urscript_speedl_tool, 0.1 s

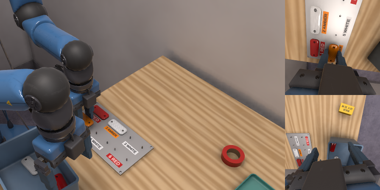R -127 594 385, 6 100 -3, -56 1 -83, 94. L -138 707 636, 0 100 0, -70 0 -71, 27. Camera 743, 3 69 72, 100 -5 0

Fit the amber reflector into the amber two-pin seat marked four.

speedl(in_tool([0.000, 0.000, 0.000, 0.00, 0.00, 0.00]), a=5) # right
rq_move(0) # right
speedl(in_tool([-0.001, 0.000, 0.019, 0.00, 0.00, 0.00]), a=5) # left
rq_move(208) # left
